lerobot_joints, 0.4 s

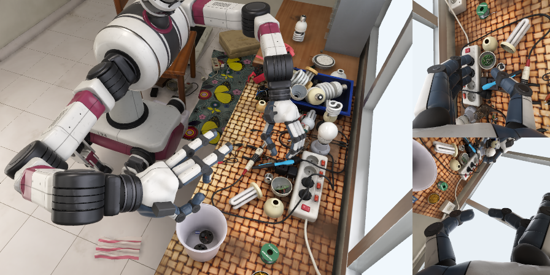R joints 155 86 99 75 130 86 118, 638 -523 333, 60 62 -49, 11 55 83, 23, tips 0 -21 129, 23 103 129, 0 19 131, -23 99 132. L joints 136 -4 93 65 89 56 -123, 755 -227 147, 33 -55 -77, -88 10 -46, 36, tips 0 28 145, 23 -26 147, 0 -26 147, -23 -26 147. Torso joints 16. Camera 750 -806 844, -24 60 -76, 93 37 0
{"right_j1.pos": 155.0, "right_j2.pos": 85.7, "right_j3.pos": 98.6, "right_j4.pos": 75.3, "right_j5.pos": 130.0, "right_j6.pos": 85.6, "right_j7.pos": 118.3, "right_grip.pos": 18, "right_thumb_x.pos": 0.0, "right_thumb_y.pos": -21.2, "right_thumb_z.pos": 128.7, "right_index_x.pos": 23.0, "right_index_y.pos": 103.0, "right_index_z.pos": 128.7, "right_middle_x.pos": 0.0, "right_middle_y.pos": 19.3, "right_middle_z.pos": 130.6, "right_ring_x.pos": -23.0, "right_ring_y.pos": 99.4, "right_ring_z.pos": 132.0, "left_j1.pos": 136.0, "left_j2.pos": -4.1, "left_j3.pos": 92.6, "left_j4.pos": 64.8, "left_j5.pos": 89.2, "left_j6.pos": 56.2, "left_j7.pos": -122.7, "left_grip.pos": 29, "left_thumb_x.pos": 0.0, "left_thumb_y.pos": 27.7, "left_thumb_z.pos": 144.7, "left_index_x.pos": 23.0, "left_index_y.pos": -25.6, "left_index_z.pos": 146.7, "left_middle_x.pos": 0.0, "left_middle_y.pos": -26.0, "left_middle_z.pos": 146.8, "left_ring_x.pos": -23.0, "left_ring_y.pos": -25.9, "left_ring_z.pos": 146.6, "t1.pos": 16.1}

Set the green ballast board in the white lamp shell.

{"right_j1.pos": 155.0, "right_j2.pos": 85.7, "right_j3.pos": 98.6, "right_j4.pos": 75.3, "right_j5.pos": 129.9, "right_j6.pos": 85.6, "right_j7.pos": 118.3, "right_grip.pos": 18, "right_thumb_x.pos": 0.0, "right_thumb_y.pos": -21.2, "right_thumb_z.pos": 128.7, "right_index_x.pos": 23.0, "right_index_y.pos": 103.4, "right_index_z.pos": 128.1, "right_middle_x.pos": 0.0, "right_middle_y.pos": 19.4, "right_middle_z.pos": 130.5, "right_ring_x.pos": -23.0, "right_ring_y.pos": 102.9, "right_ring_z.pos": 128.5, "left_j1.pos": 141.4, "left_j2.pos": 7.9, "left_j3.pos": 95.0, "left_j4.pos": 83.0, "left_j5.pos": 90.8, "left_j6.pos": 60.5, "left_j7.pos": -115.2, "left_grip.pos": 29, "left_thumb_x.pos": 0.0, "left_thumb_y.pos": 27.6, "left_thumb_z.pos": 144.7, "left_index_x.pos": 23.0, "left_index_y.pos": -26.3, "left_index_z.pos": 146.4, "left_middle_x.pos": 0.0, "left_middle_y.pos": -26.0, "left_middle_z.pos": 146.1, "left_ring_x.pos": -23.0, "left_ring_y.pos": -25.6, "left_ring_z.pos": 146.7, "t1.pos": 16.0}
